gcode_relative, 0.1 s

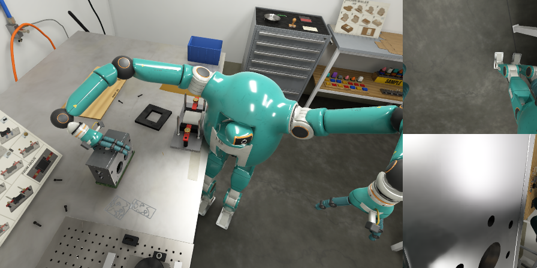R 463 -362 1034, -22 68 -70, -22 67 71, 126, tips 0 -74 146, 12 74 147, -12 74 147. L 353 435 1193, 0 1 -100, 0 -100 -1, 126, tips 0 75 145, 12 -74 147, -12 -74 147. Base. Camera 792 155 1804, -60 -28 -75, -49 87 8

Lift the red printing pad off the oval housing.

T1 G91 G1 X1.5 Y-4.7 Z4.3 A-3.0 B-1.2 C-0.1 S126.1
